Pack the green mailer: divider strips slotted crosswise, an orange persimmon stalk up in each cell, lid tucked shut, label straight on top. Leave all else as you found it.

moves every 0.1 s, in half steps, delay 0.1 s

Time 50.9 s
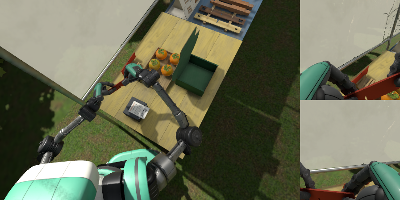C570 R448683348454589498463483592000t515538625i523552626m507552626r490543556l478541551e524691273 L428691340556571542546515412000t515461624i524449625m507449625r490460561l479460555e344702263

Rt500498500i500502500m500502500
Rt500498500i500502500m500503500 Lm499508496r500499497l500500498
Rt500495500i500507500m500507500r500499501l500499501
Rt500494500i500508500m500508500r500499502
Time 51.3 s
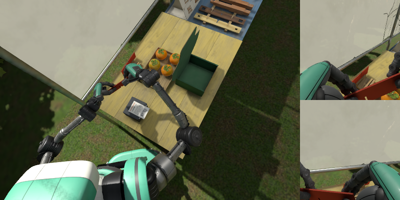C570 R448683348454589498463483592004t515535625i524554626m507555626r490543556l478541551e524691273 L428691340556571542546515412000t516462624i524449625m507449625r490460558l479460553e344702263

Rt500496500r500498506l500499504 Lr500499499l500499499
Rt500499500r500499504l501499504
Rt500502500r500498507l501499506
Rr500499505 Lr499499499l500499499
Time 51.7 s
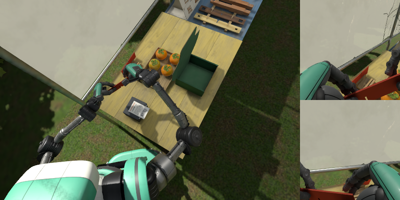C570 R448683349454589498463483592016t515531625i524561626m507562626r490541561l478540555e524691273 L428691340556571542546515412000t515462624i524449625m507449625r490459557l478459552e344702263

Rl500499504
Rr500500502l500500502
hold
R502494499t500498500i500502500m500501500 L499498498
R516468500t500492500i500507500m500507500 L492490494
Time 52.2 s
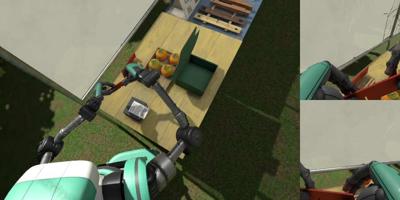C570 R448683348454589498463483592014t515533625i524562626m507562626r490540566l478539559e524691273 L428691340556571542546515412000t515462624i524449625m507449625r490458556l478458551e344702263

R528446503501498498500t500487500i500512500m500512500 L485482489501502502500
R517464525510492489500 L479476483499504504500e478484502
R494502547515486479500 L472474478494506510500
R471542563520482472500 L455472470488510518500
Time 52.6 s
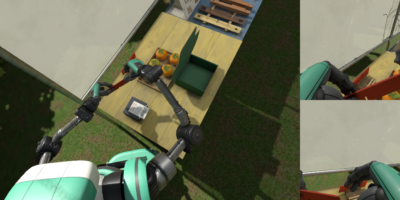C570 R452676350457590499461482590035t515522625i524572626m507572626r490540566l478539559e523688276 L425688338556572541545515412000t515462624i524449625m507449625r490458556l478458551e342701263

R459564571522480467500 L442468459482514527500
R453576572524478467500 L435464451479518532500
R452576570526478466500 L437464450479520532500
R454578570526478466500 L448470460482516527500
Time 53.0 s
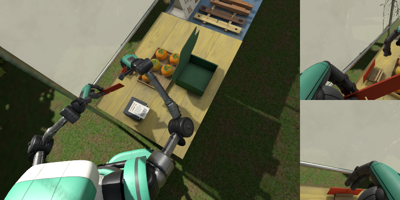C570 R445687365477597508444480580039t515519625i524574626m507574626r490540566l478539559e513688283 L413683329545585528534513407000t515462624i524449625m507449625r490458556l478458551e335694264

R456578569526478466500 L461478471487512520500
R456578569525478469500 L479490485493506512500
R454580570525480469500
R454580570527480468500
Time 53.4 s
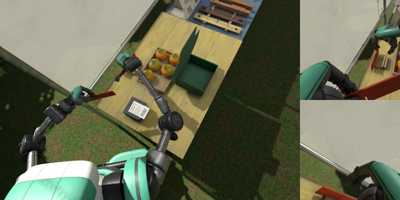C570 R437703380498597523427482567039t515519625i524574626m507574626r490540566l478539559e501688289 L405679323534593516524508403000t515462624i524449625m507449625r490458556l478458551e330688264

R456576567525478469500 L500498500
R463564555520482474500
R473548540517488479500
R487526520512494489500
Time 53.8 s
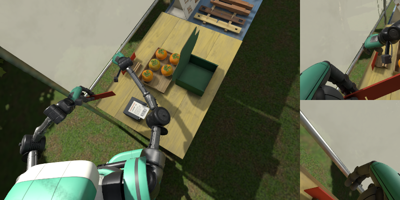C570 R428720396515591540415491552039t515519625i524574626m507574626r490540566l478539559e484687294 L404679323533593516524508403000t515462624i524449625m507449625r490458556l478458551e330688264

R496508507
hold
hold
R501524498501498502500t500504500i500496500m500496500
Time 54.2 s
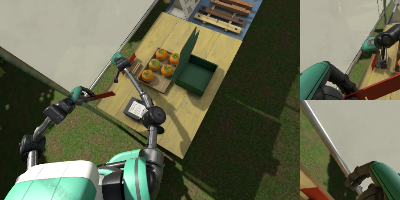C570 R427722398517588543414492550039t515519625i524574626m507574626r490540566l478539559e483687294 L405678323533593516524508403000t515462624i524449625m507449625r490458556l478458551e330688264

R503546497501496502500t500507500i500494500m500494500
R506550498i500494500m500494500
R502538499t500506500i500494500m500494500
R499530498t500505500i500494500m500494500
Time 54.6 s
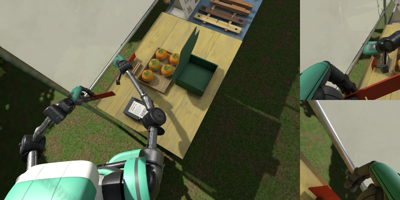C570 R428730398515589544413491549028t515526625i524568626m507568626r490540566l478539559e482690293 L405679323533593516524508403000t515462624i524449625m507449625r490458556l478458551e330688264

R499530498t500505500i500494500m500494500
R500530500t500505500i500494500m500493500
R500526500t500505500i500494500m500493500
R500516500t500505499i500494499m500493499
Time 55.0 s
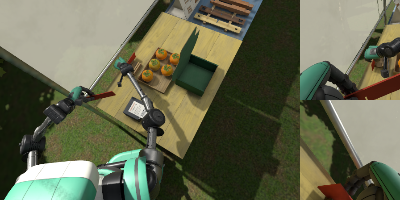C570 R427736397515589544413491549014t515531625i524561626m507561626r490540566l478539559e481692292 L404678323533593516524508403000t515462624i524449625m507449625r490458556l478458551e330688264

Rt500505499i500493499m500493499
Rt500505500i500494500m500494500
Rm500495500
Rt500504500i500496500
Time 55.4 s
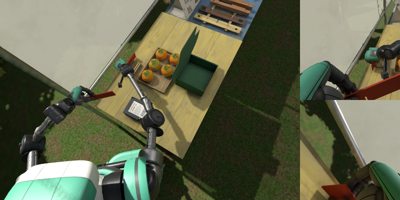C570 R427737397515588544413491549002t515537624i524554626m507553626r490540566l478539559e481692292 L404678323533593516524508403000t515462624i524449625m507449625r490458556l478458551e330688264

Rt500505498i499498499m499497498
Rt501511495i498495497m499494496r500500497l501500498 Lt503482493r500499500
Rt502517493i498493496m499492495
Rt502516494r500500497l501500497
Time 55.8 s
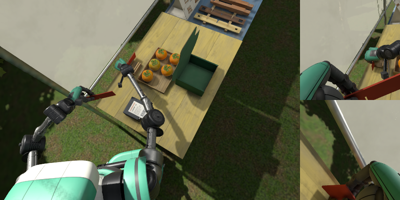C570 R427737397515589544413491549000t515538624i523552625m506552625r490540565l479539559e481692292 L404679323533593516524508403000t516462624i524449625m507449625r490458556l478458551e330688264

Rm499492496r500500497
Rr500500497l501500498
Ri498494498r500500497l500500498
R499488498
R500472500498498501500r500500497l500500498
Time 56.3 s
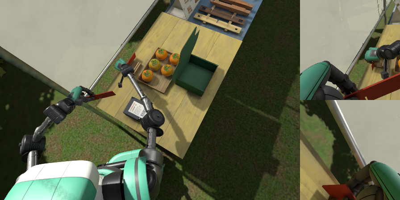C570 R427737397515589544413491549000t515538624i523552625m507552625r490540560l479539555e481692292 L404678323533593516524508403000t516462624i524449625m507449625r490457556l478458551e330688264

R502450499
R502432499r500501497l500501498
R508418492499500502500
R523412476496496507500e549480499
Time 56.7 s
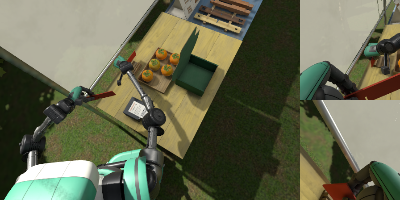C570 R428728397515589543413491548000t515539624i523552625m507551625r490540558l479540553e483690293 L404679323533593516524508403000t516462624i524449625m507449625r490457556l478458551e330688264

R540416454491492515500i499493497r499501499l500501499e576490489
R554428438489490520500
R562440428487488522500
R563442426485488522500r500502499l500501499
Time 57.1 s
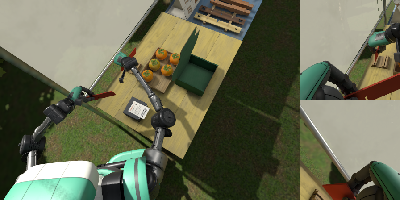C570 R436710387503592539412484544000t515538624i524552625m507551625r490541556l478541552e501689289 L405679323533593516524508403000t516462624i524449625m507449625r490457556l478458551e330688264

R563442426485486522500
R563442426486486524500
R563442426486486524500
R563444426485488522500
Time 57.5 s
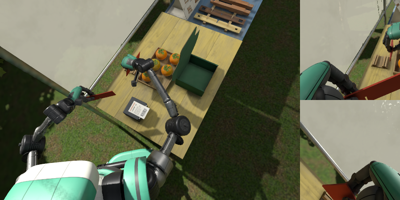C570 R448698371484594530411473537000t515538624i524552625m507551625r490543556l478542551e516689280 L404679323533593516524508403000t516462624i524449625m507449625r490457556l478458551e330688264

R564444428485488522500
R562444428486486524500
R556450436487486522500
R544460447488490518500
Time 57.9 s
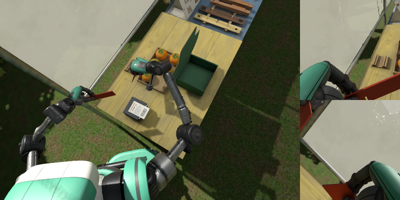C570 R459688357469593521413463533000t515538624i524552625m507551625r490543556l478542551e525688273 L405678323533593516524508403000t516462624i524449625m507449625r490457556l478458551e330688264

R528474466490494511500
hold
R503498497
hold
